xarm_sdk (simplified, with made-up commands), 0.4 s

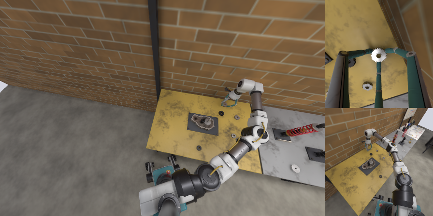R 518 -728 13, 0 0 -100, 6 -100 0, 43, tips 0 -28 199, 24 14 199, -24 14 199. Base. Camera 203 -29 926, 43 -11 -90, -27 -96 -1
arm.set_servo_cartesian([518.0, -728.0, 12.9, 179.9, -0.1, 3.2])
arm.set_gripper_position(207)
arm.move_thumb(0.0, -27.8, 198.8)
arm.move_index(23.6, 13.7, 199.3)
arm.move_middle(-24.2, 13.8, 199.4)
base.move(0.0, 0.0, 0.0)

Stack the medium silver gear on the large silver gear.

arm.set_servo_cartesian([511.0, -714.8, 54.0, 180.0, 0.0, 6.3])
arm.set_gripper_position(134)
arm.move_thumb(0.0, -17.7, 196.9)
arm.move_index(9.5, 5.4, 195.4)
arm.move_middle(-9.4, 5.9, 195.5)
base.move(0.0, -0.1, 0.0)
